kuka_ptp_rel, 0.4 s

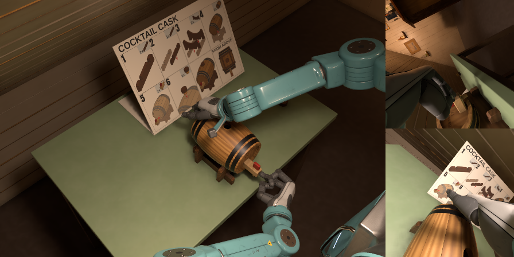R joints 75 11 -93 76 34 -73 87, 577 -34 871, 1 0 -100, 98 -18 1, 0, tips 64 95 80, 22 71 103, 5 75 109. L joints 60 21 -124 106 -55 -56 38, 379 -45 840, 93 -21 -29, 21 98 -5, 0, tips 22 -44 80, 17 -49 125, 6 -43 74. Torso joints 336. Base. Camera 143 437 1705, 44 -42 -80, -68 -73 1

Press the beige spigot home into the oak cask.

R: PTP_REL {A1 0.73, A2 -1.27, A3 1.04, A4 -3.97, A5 1.23, A6 1.51, A7 -2.76}
R: SET_index({index_x 0.6, index_y 7.8, index_z 1.9})
R: SET_middle({middle_x 0.0, middle_y 8.1, middle_z 1.3})
L: PTP_REL {A1 -0.92, A2 -0.07, A3 -0.16, A4 0.95, A5 -0.10, A6 -1.08, A7 -1.26}
L: SET_index({index_x 0.6, index_y 1.1, index_z -0.2})
